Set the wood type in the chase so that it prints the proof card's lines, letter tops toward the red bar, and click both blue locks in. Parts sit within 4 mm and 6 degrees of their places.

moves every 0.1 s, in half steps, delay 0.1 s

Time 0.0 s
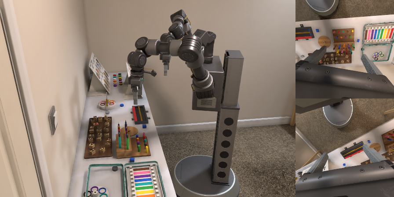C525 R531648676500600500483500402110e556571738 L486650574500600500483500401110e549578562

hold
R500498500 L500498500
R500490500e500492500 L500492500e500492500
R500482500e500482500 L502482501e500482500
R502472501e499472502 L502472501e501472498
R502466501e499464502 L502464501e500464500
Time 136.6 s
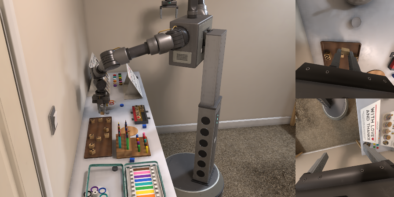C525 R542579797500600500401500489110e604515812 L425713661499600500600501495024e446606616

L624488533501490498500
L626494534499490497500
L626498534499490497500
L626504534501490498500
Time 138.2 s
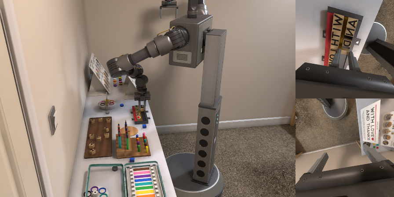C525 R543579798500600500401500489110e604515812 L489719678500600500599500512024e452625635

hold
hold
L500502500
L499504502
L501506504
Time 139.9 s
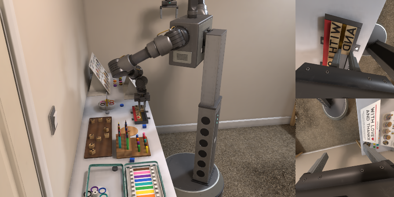C525 R543579798500600500401500489110e604515812 L489723682500600500599500512024e454628639

hold
hold
L500500500500500500510
L500500500500500500504
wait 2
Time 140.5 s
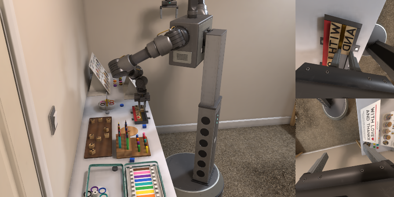C525 R543579798500600500401500489110e604515812 L489723682500600500599500512028e454628639

L500496500
L500492500
L499480497500498500500
L495464490500496500500
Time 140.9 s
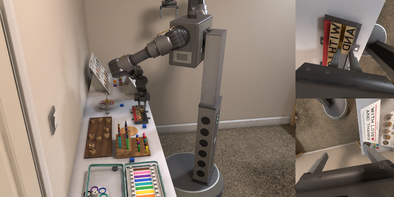C525 R543579798500600500401500489110e604515812 L489722682500600500599500512028e453627639

L479460469500488500500
L456472438500472500500
L436484412500460500500
L428490398500456500500
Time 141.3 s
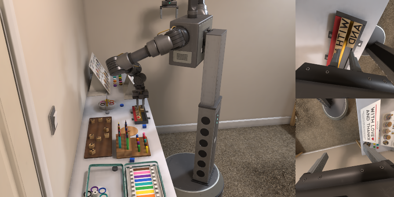C525 R543579798500600500401500489110e604515812 L483715674500600500597500526028e450621624

L425490395500456500500
L425490393500454500500e516458372
L425492395500454500500e523456381
L426494397500454500500e530462392
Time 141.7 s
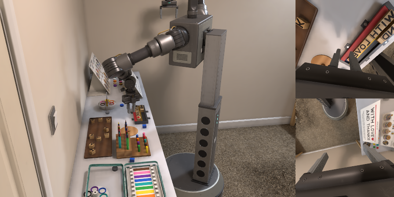C525 R542579797500600500401500489110e604515812 L467713652500600500583500556028e453612597

L426498397500454500500e534466404
L427500396500454500500e536470417
L427502396500456500500e535476430
L426506397500456500500e530480445
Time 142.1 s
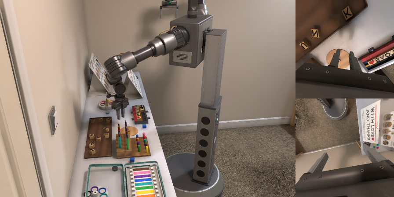C525 R543579797500600500401500489110e604515812 L451713630500600500560500580028e460606580

L425508395499454502500e526484456
L426510397499454502500e519490471
L430510399500456500500
L432510404500458500500
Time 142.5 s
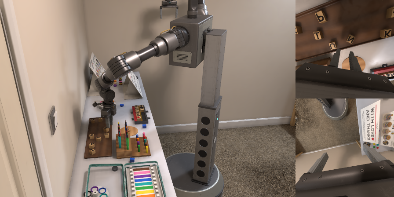C525 R543579798500600500401500489110e604515812 L435715608500600500531500595028e464604573

L440514417499464502500
L460522446499476502500
L478522471499488502500
hold
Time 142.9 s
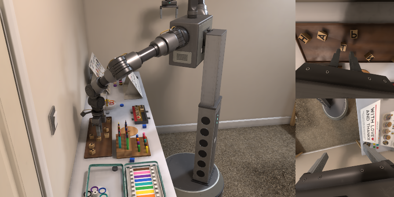C525 R542579797500600500401500489110e604515812 L425718594500600501509499600028e465606574

L498504499
L500500500500500500500
hold
L500500500
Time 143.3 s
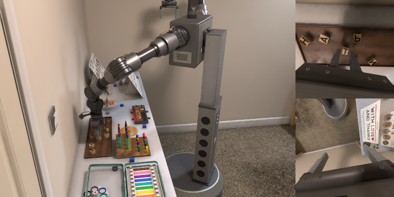C525 R543579798500600500401500489110e604515812 L424719593500600501508499600028e464607574

hold
hold
hold
L501512504
L500524506
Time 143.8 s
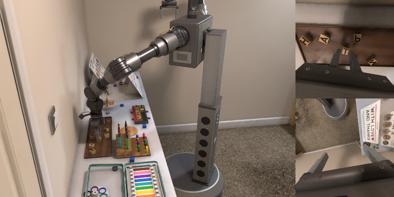C525 R543579798500600500401500489110e604515812 L424720593500600501508499600028e464607574

L501528504
L502526501
L500516500
L500508500500500500472
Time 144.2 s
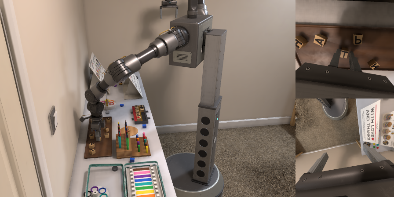C525 R542579798500600500401500489110e604515812 L424725594500600500508499600028e464611577

hold
hold
hold
L500496500
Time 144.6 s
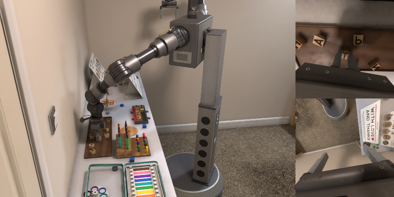C525 R543579798500600500401500489110e604515812 L424726594500600501508499600019e463611577

L500474500
L503450503
L522444527500498500500
L547452559500496500500
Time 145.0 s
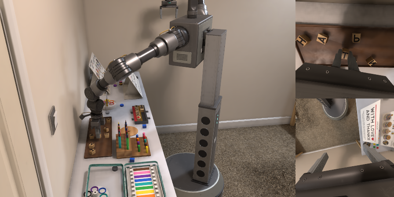C525 R542579797500600500401500489110e603515812 L426718596500600500507500600019e465606573

L566466585500494500500
L576480597500494500500e494494504
L580488603501494498500
L582490605501492498500
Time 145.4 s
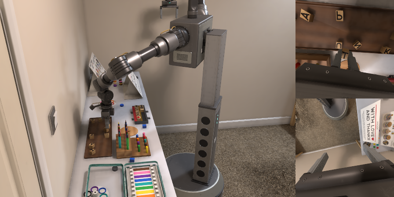C525 R543579798500600500401500489110e604515812 L441712615499600500503500600019e464604573

L582492603501492498500
L583496606501494498500
L582498603500494500500
L580502603500492500500e464534585
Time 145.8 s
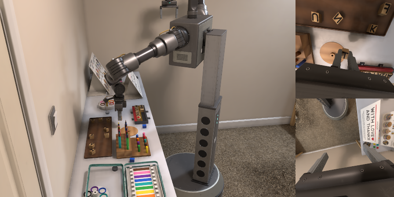C525 R543579797500600500401500489110e604515812 L458711636500600500498500600019e459610583

L582504605500492500500e465540600
L580508605501494498500e471546613
L584510604501494498500
L582512603500492500500
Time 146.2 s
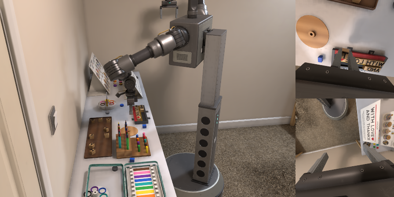C525 R542579798500600500401500489110e603515812 L475713658500600500493500600019e453620606

L579512600500492500500e487532644
L569514586498494499500e490512641
L543526558e499506599
L520536526500498500500e506514542
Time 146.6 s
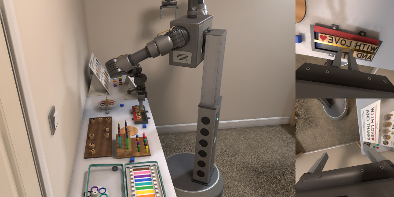C525 R543579798500600500401500489110e603515812 L489716675500600499489501599019e452624633

L506528506
hold
hold
L500500500
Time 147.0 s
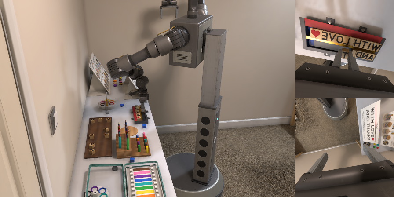C525 R542579797500600500401500489110e603515812 L490720676500600500488500599019e453626634

hold
hold
hold
hold
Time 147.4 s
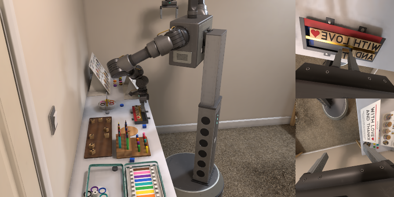C525 R543579798500600500401500489110e604515812 L490720676500600500488500599019e453626634

hold
hold
L500502500
L498504499
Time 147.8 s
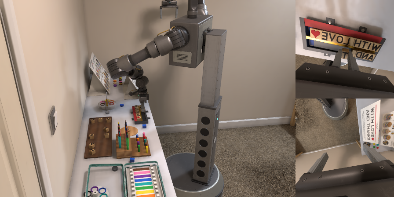C525 R543579798500600500401500489110e604515812 L490720676500600500488500599019e453626634

L496508499
L499510497
L501512498
L500512500
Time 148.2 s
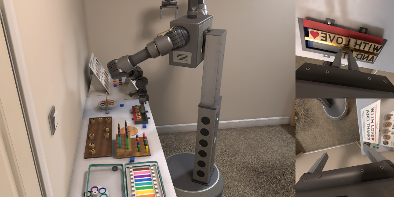C525 R542579797500600500401500489110e604515812 L489722676500600500488500599019e453628633

L500512500
L500510500
L500506500
hold
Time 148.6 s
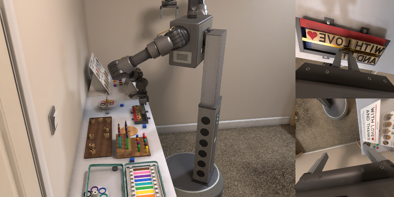C525 R543579798500600500401500489110e604515812 L489724676500600500488500599019e454629632

L500500500
hold
hold
L500500500500500500510
L500500500500500500505
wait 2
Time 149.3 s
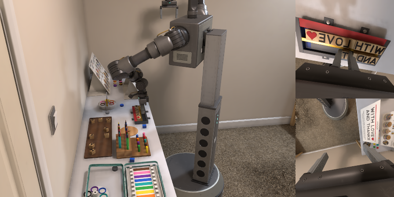C525 R543579798500600500401500489110e604515812 L489724676500600500488500599025e454629632

hold
hold
L500496500
L501486498
L499472496
